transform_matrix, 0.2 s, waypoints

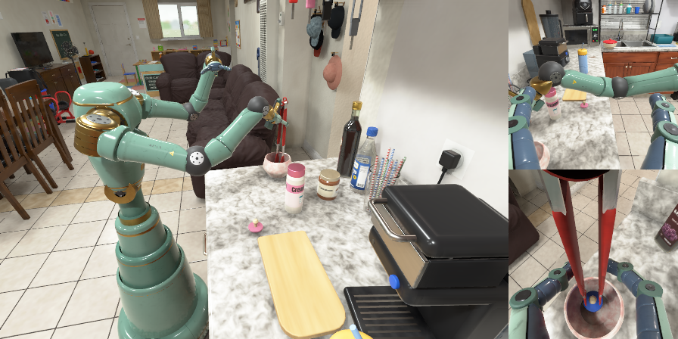R 603 -18 209, 63 53 -56, 64 -77 0, 18, tips 0 -17 96, 0 12 97. L 382 99 387, 1 -100 -7, -100 -1 -8, 83, tips 0 50 96, 0 -49 97. Camera 344 -861 527, 15 85 -50, 98 -18 -2
right matrix: 0.433 0.640 0.635 0.603 0.356 -0.768 0.532 -0.018 0.828 -0.004 -0.561 0.209; gripper: 0.018; thumb: 0.000 -0.017 0.096; index: 0.000 0.012 0.097
left matrix: -0.075 -0.997 0.013 0.382 -0.071 -0.007 -0.997 0.099 0.995 -0.076 -0.070 0.387; gripper: 0.083; thumb: 0.000 0.050 0.096; index: 0.000 -0.049 0.097

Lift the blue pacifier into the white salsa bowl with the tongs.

right matrix: 0.433 0.640 0.635 0.604 0.356 -0.768 0.532 -0.017 0.828 -0.004 -0.561 0.209; gripper: 0.006; thumb: 0.000 -0.013 0.095; index: 0.000 0.004 0.094
left matrix: -0.076 -0.997 0.013 0.382 -0.071 -0.008 -0.997 0.099 0.995 -0.077 -0.070 0.387
